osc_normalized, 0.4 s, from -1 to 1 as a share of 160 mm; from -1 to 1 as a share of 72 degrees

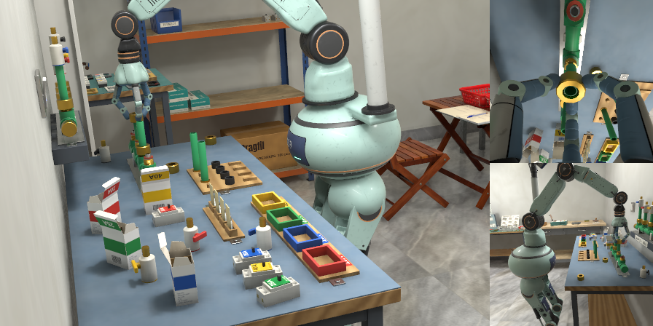R 548 -50 169, 1 0 -100, -91 42 0, 31, tips 0 -25 146, 20 12 146, -20 12 146. Base. Camera 714 1767 574, -24 -92 -30, -96 27 -8

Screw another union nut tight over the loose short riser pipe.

[0.000, -0.001, -0.038, 0.000, 0.000, 0.000, 0.76, 0.000, 0.000, 0.000, 0.000, 0.000, 0.000, 0.000, 0.000, 0.000, 0.000, 0.000, 0.000]
